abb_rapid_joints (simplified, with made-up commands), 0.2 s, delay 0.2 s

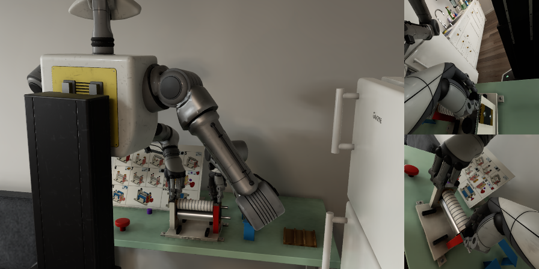R joints -9 42 -24 137 35 -68 -1, 406 -235 151, 0 0 -100, 71 70 0, 21, tips 15 31 134, 26 67 135, 9 68 135, -11 47 60. L joints 38 20 -61 113 73 -83 -51, 372 -68 149, 0 0 -100, 71 70 0, 14, tips 16 -36 133, 25 -68 135, 6 -65 134, -11 -47 60. Torso joints 924. Base. Camera -945 -721 707, 91 37 -21, 38 -93 1
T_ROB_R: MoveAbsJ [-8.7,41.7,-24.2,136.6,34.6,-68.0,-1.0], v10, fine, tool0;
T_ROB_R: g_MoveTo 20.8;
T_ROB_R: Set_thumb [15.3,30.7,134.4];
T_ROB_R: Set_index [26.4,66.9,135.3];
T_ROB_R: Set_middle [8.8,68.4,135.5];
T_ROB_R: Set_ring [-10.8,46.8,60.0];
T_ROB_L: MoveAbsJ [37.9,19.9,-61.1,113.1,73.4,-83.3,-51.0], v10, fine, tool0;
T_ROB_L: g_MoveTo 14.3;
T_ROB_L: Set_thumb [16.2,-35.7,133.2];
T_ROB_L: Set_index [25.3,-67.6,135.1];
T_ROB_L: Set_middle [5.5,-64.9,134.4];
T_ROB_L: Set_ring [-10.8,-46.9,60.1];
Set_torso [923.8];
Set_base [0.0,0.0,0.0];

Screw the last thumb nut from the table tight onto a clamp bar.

T_ROB_R: MoveAbsJ [1.8,53.6,-28.6,132.2,62.4,-64.5,-27.6], v300, fine, tool0;
T_ROB_R: g_MoveTo 32.3;
T_ROB_R: Set_thumb [14.2,25.3,133.6];
T_ROB_R: Set_index [26.1,72.8,135.3];
T_ROB_R: Set_middle [8.2,74.3,135.5];
T_ROB_R: Set_ring [-10.7,44.2,66.2];
T_ROB_L: MoveAbsJ [38.0,19.8,-61.3,113.4,73.7,-83.7,-51.2], v10, fine, tool0;
T_ROB_L: g_MoveTo 0.4;
T_ROB_L: Set_thumb [17.2,-71.6,115.2];
T_ROB_L: Set_index [22.1,-45.4,126.1];
T_ROB_L: Set_middle [5.9,-49.9,127.4];
T_ROB_L: Set_ring [-10.8,-46.2,60.4];
Set_base [0.0,0.1,0.0];
